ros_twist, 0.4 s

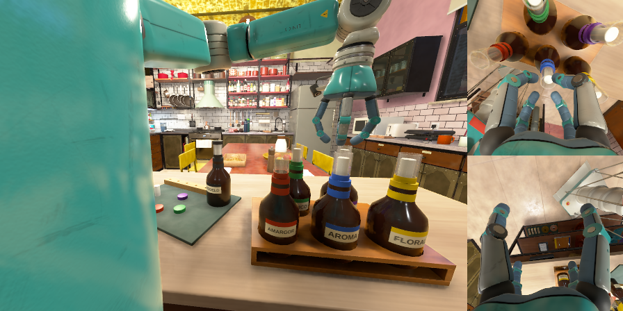R 306 -298 304, 0 0 -100, 0 100 0, 126, tips 0 -73 123, 72 0 123, 0 72 123, -72 0 123. L 473 238 266, 0 1 -100, 89 46 1, 33, tips 0 23 123, 23 0 123, 0 -23 123, -23 0 123. Base. Head 59 12. Camera 125 79 294, 51 84 -20, 86 -52 0

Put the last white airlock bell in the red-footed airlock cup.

right_twist: {linear: {x: 0.000, y: 0.000, z: 0.000}, angular: {x: 0.00, y: 0.00, z: 0.00}}
right_gripper: {position: 0.126}
right_thumb: {thumb_x: 0.000, thumb_y: 0.000, thumb_z: 0.000}
right_index: {index_x: 0.000, index_y: 0.000, index_z: 0.000}
right_middle: {middle_x: 0.000, middle_y: 0.000, middle_z: 0.000}
right_ring: {ring_x: 0.000, ring_y: 0.000, ring_z: 0.000}
left_twist: {linear: {x: -0.103, y: 0.173, z: 0.018}, angular: {x: 0.00, y: 0.00, z: 0.00}}
left_gripper: {position: 0.033}
left_thumb: {thumb_x: 0.000, thumb_y: 0.000, thumb_z: 0.000}
left_index: {index_x: 0.000, index_y: 0.000, index_z: 0.000}
left_middle: {middle_x: 0.000, middle_y: 0.000, middle_z: 0.000}
left_ring: {ring_x: 0.000, ring_y: 0.000, ring_z: 0.000}
cmd_vel: {linear: {x: 0.000, y: 0.000}, angular: {z: 0.000}}
head: {pan: 0.00, tilt: 0.00}
